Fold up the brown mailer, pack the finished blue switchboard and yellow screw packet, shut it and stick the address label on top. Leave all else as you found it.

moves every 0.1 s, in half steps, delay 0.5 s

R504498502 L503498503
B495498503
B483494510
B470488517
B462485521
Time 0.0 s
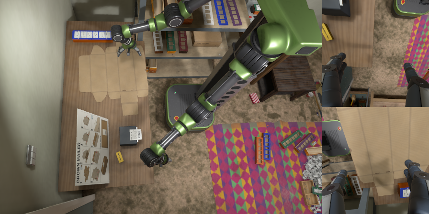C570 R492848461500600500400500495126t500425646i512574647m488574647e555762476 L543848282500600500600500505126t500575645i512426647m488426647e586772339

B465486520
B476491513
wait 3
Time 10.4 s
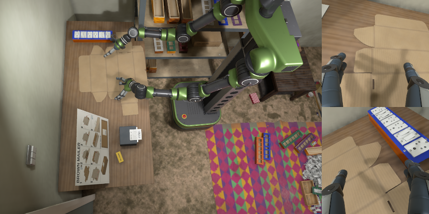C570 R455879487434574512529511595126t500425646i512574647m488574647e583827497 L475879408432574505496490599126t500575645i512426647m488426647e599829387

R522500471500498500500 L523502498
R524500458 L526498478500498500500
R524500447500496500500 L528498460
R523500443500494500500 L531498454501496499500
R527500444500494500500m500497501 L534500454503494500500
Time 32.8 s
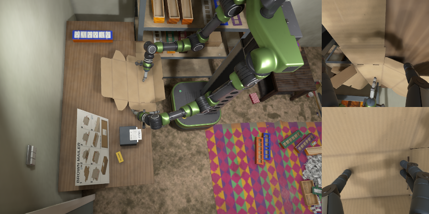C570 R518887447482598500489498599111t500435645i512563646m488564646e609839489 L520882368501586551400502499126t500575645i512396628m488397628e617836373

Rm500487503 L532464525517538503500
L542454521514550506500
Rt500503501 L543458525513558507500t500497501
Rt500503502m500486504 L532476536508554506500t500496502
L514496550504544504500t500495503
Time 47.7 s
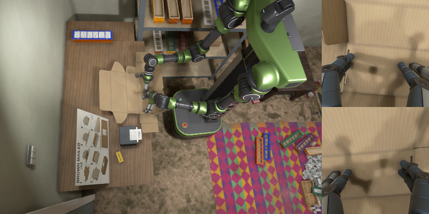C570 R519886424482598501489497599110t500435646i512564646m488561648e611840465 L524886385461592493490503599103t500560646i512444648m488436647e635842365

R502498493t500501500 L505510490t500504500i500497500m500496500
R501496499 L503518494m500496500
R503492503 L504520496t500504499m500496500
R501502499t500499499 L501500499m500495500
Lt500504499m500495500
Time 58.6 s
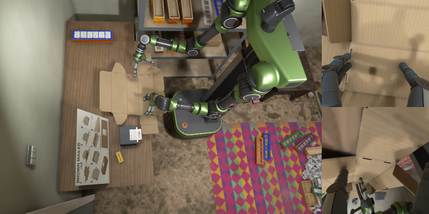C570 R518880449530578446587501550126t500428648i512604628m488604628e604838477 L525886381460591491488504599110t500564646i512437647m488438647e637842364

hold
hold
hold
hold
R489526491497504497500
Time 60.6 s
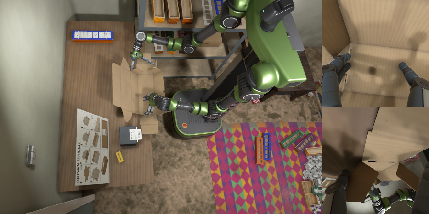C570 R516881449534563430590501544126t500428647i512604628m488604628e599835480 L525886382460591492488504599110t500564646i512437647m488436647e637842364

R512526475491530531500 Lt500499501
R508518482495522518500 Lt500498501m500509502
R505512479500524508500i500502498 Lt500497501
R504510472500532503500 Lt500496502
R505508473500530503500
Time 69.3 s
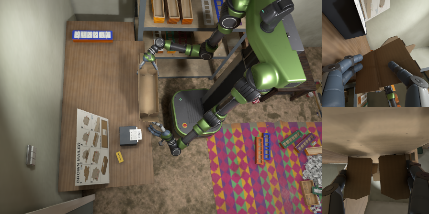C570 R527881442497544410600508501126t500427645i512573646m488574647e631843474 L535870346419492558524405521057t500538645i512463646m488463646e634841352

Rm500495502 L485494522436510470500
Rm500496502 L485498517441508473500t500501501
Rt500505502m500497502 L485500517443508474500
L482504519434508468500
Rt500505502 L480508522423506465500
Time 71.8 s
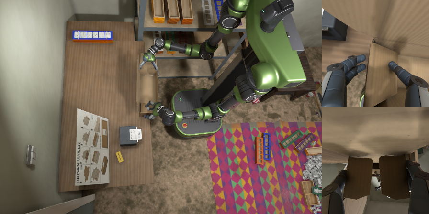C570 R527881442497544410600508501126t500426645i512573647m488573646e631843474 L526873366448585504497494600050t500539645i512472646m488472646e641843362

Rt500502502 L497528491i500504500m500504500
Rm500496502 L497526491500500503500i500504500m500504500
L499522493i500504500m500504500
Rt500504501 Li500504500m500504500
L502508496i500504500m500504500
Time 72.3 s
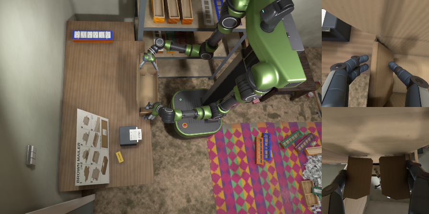C570 R527881442497544410600508501126t500426645i512573646m488573646e631843474 L525878364448585498497500600043t500539645i512478646m488479646e641843362

Li500504500m500504500
Li500504500m500504500
Rm500495502 Li500504500m500504500
L503502497i500504500m500504500
Rm500494502 Li500504500m500505500
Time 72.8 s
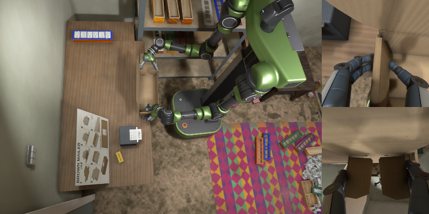C570 R527881442497544410600508501126t500425646i512573647m488574646e631843474 L525882363447585498497500600038t500539645i512483646m488484646e641843362

Li500504500m500499500
Li500501500m500501500
Lt500490499i500506498m500507497
Rt500504501 Lt500480496i500512494m500514494
Lt500475493i500517491m500518491
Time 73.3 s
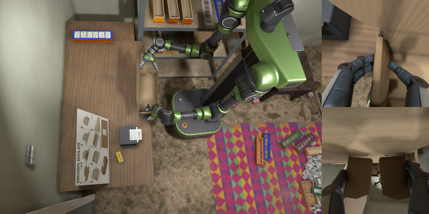C570 R527881442497544410600508501126t500426646i512573647m488574646e631843474 L525882363447585498497500600032t500539645i512489647m488490647e641843362

Lt500483495i500516492m500517492
Lt500483495i500519491m500520491
Rm500493503 Lm500519492
Li500517493m500518493
Rm500492503 Lt500490497
Li500516493m500517492
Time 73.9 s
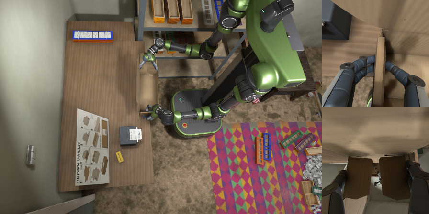C570 R527881443497544410600508501126t500426645i512573647m488574646e631843474 L525882363447585498496500600015t500527643i512494645m488494645e641843362

Rt500505502m500491503
Ri500498501m500491504 Lt500488496
Rm500491504
Rt500505503m500490504
hold
Rt500506503
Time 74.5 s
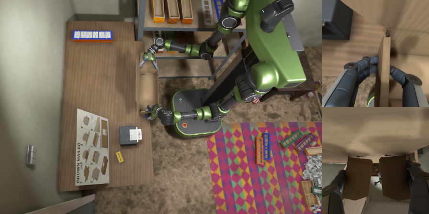C570 R527881443497544410600508501126t500425645i512574647m488575646e631843474 L525882362447585498496500600004t500521643i512500645m488500645e641843362

R502502490t500507503i500498500m500490504 L503500503
R490502487500496500500m500489504 L499500499500498500500
R478500482500494500500t500508503 L496500493500494500500
R469500479500492500500 L493500487500492500500
R467500479500490500500 L493500484501492501500
R465500481501490501500 L495500483501490501500
R468498481501490501500 L493502484
Rt500508502i500499501m500489503 L495508491500494503500
R490498490 L494516500500498506500
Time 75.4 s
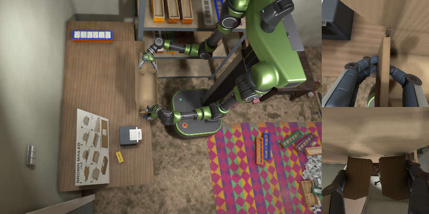C570 R524881442499543410600508503126t500425645i512573646m488574646e627843475 L524883361447585496494501600004t500521643i512500645m488500645e641843362

L496524507500500508500
Rm500492503 L495530510500502508500
hold
Rt500505502m500493503 L497528508501502501500t500486495i500512493m500514493
hold
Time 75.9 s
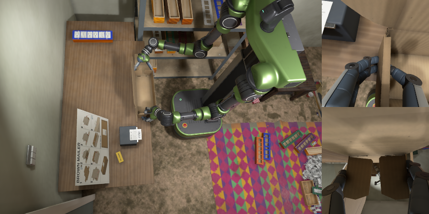C570 R518880440504543410599508509126t500426646i512573646m488572647e619842476 L522883358447584493489501599004t500522643i512501644m488501645e640843362

hold
Rt500504502m500493502
hold
hold
R502502493t500504502
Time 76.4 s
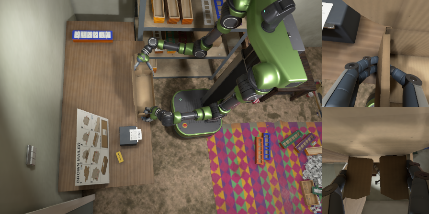C570 R518880440504543410599508509126t500427646i512573647m488572647e618841476 L522884359442581493489500599003t500520642i512500644m488500645e641843362

Rm500495502
Ri500498500
R502500496t500502501i500499500m500497502
R501492513t500501501m500498502
R499482534i500501501
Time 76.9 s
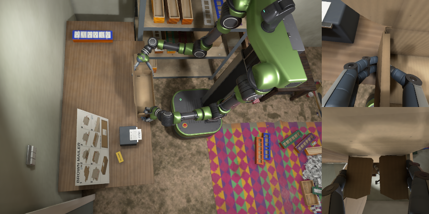C570 R518880440504543410599508509126t500427646i512573647m488571647e618841476 L522884359442581494489500599003t500520642i512499644m488499645e641843362

R499474554i500501500m500498501
R500470561t500501500i500501500 L501520501
R500478547t500498499m500501499
Rm500503498
Rt500497499m500504499
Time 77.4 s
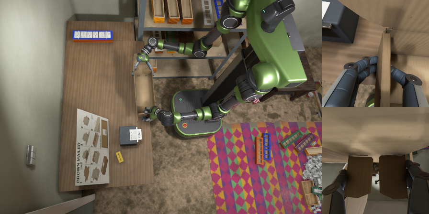C570 R518879442504543410599509509126t500427647i512573647m488572648e618841477 L521884359442581494490500599003t500520642i512499644m488499645e641843362

Rm500503499
hold
hold
R546510514517492498500t500508500i500493500m500493500 L503510497t500493498i500508497m500509496
R593518531533486497500t500512500i500488500m500488500 L504504496500500500500t500499500i500501500m500501500
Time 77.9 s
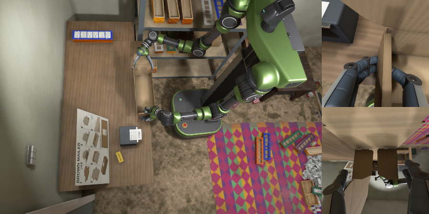C570 R518875450504544410599509509126t500426646i512574647m488573647e617841478 L521884360442581494490500599003t500520642i512499644m488499645e641843362

R630526542542476501500i500489499m500489499 L504502496t500501500i500499500m500499500
R643528544544468508500t500510499i500490499m500490499 L504502496t500502500i500497500m500497500
R629532538539456521500t500510499i500489499m500490499 Lt500503500i500497500m500497500
R607538528530448532500t500511500i500488500m500488500 L503498497t500508501i500488500m500489500
R576544519520444544500t500512500i500487500m500488500 L503492500500500494500t500519503i500473502m500474501
R546548511513444554500t500512500i500487500m500487500 L501486504500500486500t500522503i500475502m500476501
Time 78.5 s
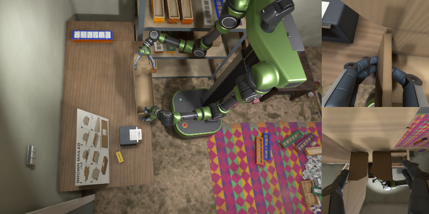C570 R526877454509553415599507514113t500434646i512564647m488564647e625842477 L521884359442581494490500599006t500521642i512499645m488499646e642843362

R522552506507450560500t500511500i500488500m500488500 L501482507502502479500t500515502i500477501m500478501
R507552504504454565500t500510500i500495500m500495500 L504478507503502477500t500505500m500486500
R497552503504460568500t500505500i500496500m500495500 L505470506503500480500t500498500
R489550503505464572500m500498500 L508462506502500484500t500495500i500497500
R482548504505470575500t500507499i500492500m500492500 L511450506502500487500t500494500m500498500
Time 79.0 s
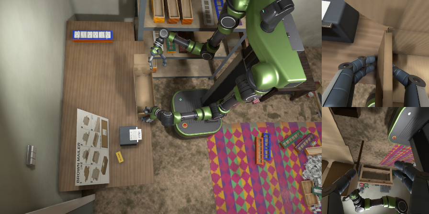C570 R548885461519573435587519546080t500450646i512547646m488547646e636843473 L522884359443582494490500599037t500535644i512481646m488482646e641843362

R480546505506474577500t500503500i500498500m500498500 L513440505
R477544508509480577500t500499500i500501500 L514434503500500494500
R477540511511484578500t500498500m500502500 L513432502
R478532515513488578500 L513434505500500497500
R480528519513492578500 L511440509502500496500
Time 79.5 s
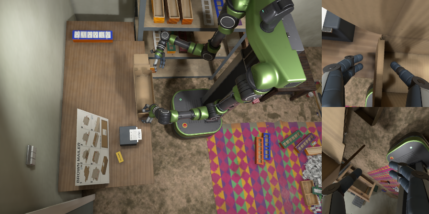C570 R548895462501581441552550570060t500461646i512538646m488538646e637843473 L523878361455589496490500600061t500542645i512464646m488464647e635842361

R480520525516496578500 L505454523497500494500
R481516529519498578500 L499470540495500494500
R482508536522504578500 L494486555492500494500
R483500543523508577500 L491498561492500494500
R486492552523514574500 L493514562
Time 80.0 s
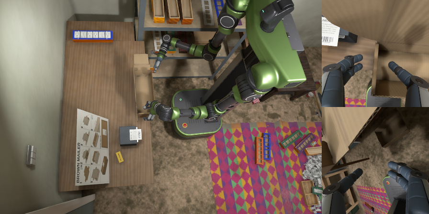C570 R542903465465575444510562578057t500462645i512537646m488536646e639843472 L525864362458591496490500600058t500539645i512464646m488463647e632841361

R487486562525518573500 L494528558497500497500
R489478573525524573500 L497538555
R489472587525532570500 L497544552
R490466606524540566500 L497546552
R490464609521542560500 L499548554
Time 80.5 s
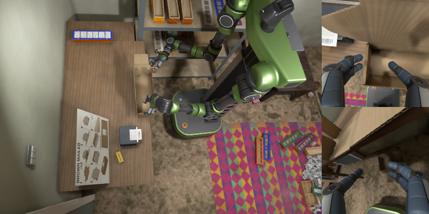C570 R537905472428553454480548586057t500462645i512537646m488537647e640843471 L524859372462592492490505599058t500539645i512464646m488463647e628840363

R487476565513532546500 L497548552
R484492504506516530500 L499548551
R479504457502504520500 L499552545
R479510434500498514500 L499556537
R489508425498498510500 L499562531
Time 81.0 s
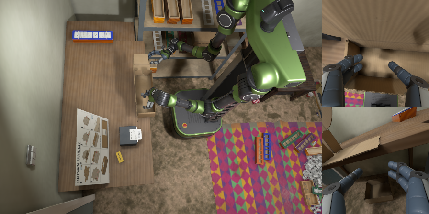C570 R534899490404516478482522596057t500462645i512537646m488537647e637843472 L522867383463593491490506599058t500539645i512464646m488463647e629841365

R499506421 L499564528
R507502417 L502560520
R509500420 L503554509
R509498442 L503536503
hold
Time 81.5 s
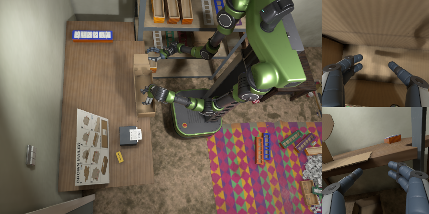C570 R529898489401497487487516598057t500462645i512537646m488537647e635843474 L522878393463593491490506599058t500539645i512464646m488463647e630841367

L503522497
Lt500501501
hold
Lm500502501
Lm500503501
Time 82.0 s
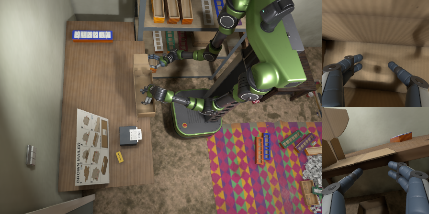C570 R530898475401496487487516598057t500462645i512537646m488537647e640843471 L521886397462592491490506599057t500537645i512464646m488462646e630841368

R500500497 Lt500503501
hold
R499500499 Lt500503502m500504502
hold
Lt500504502
Lm500504501
R500500497 Lt500504501
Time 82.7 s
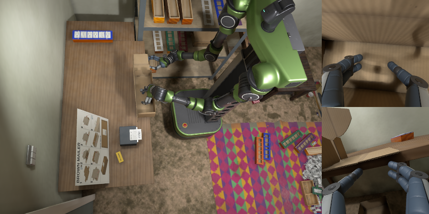C570 R530898474401496487486516598057t500462645i512537646m488537647e640843471 L521886397462592491490505599057t500537645i512464646m488462646e630841368

hold
R497492497
R493480498501496501500
R487460498501488499500 Lt500505500m500504500
R487436498503478494500
R482424492497468491500 Lm500505500
R471422481490458490500t500499500
R461426465479454487500
R456432451468454484500 Lt500505501
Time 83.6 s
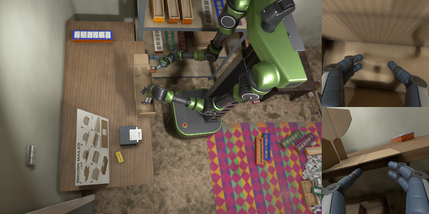C570 R529896474401496486485516598057t500462645i512537646m488537647e641843471 L521886397462592491490505599057t500537646i512464646m488462647e630841367

R466452435458460471500 Lm500505501
R485468429450470456500
R493478429448476448500
R496486432451476448500t500499501
R496486443455476455500
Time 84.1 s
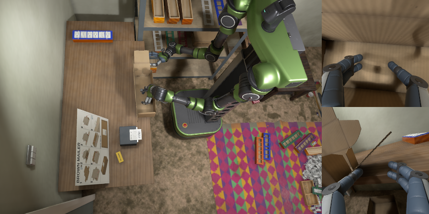C570 R525882471407501463464524590057t500462645i512537646m488537646e637843473 L521886397462592491490506599057t500538645i512464646m488463646e630841367

R496482457454478466500
R497474470454482475500t500498500
R495470477452484482500
R496468476451486480500
R497468470450486479500 Lt500505501
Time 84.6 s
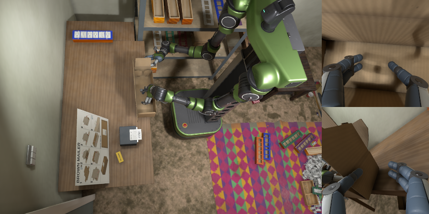C570 R522876457419511442461563567057t500463646i512537646m488537646e634843474 L521886396462592491490506599058t500538645i512464646m488463647e630841367

R497470462475486474500
R493474457519484471500
R491482459553486472500
R488490467564488478500
R488498473564492481500
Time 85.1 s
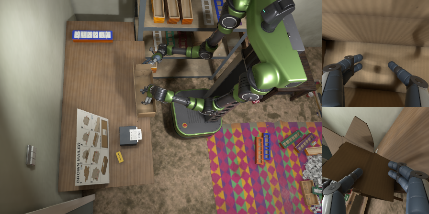C570 R521870450429503430468587536058t500462646i512537646m488537646e630843475 L521886396463592491490506599058t500538645i512464646m488463647e630841367

R485500476560492482500
R484504474566494479500m500498500 Lt500506501m500505500
R480508470577494477500t500503499i500498500
R478514471584496478500t500506499i500495500m500495500
R479516475581498484500t500506499
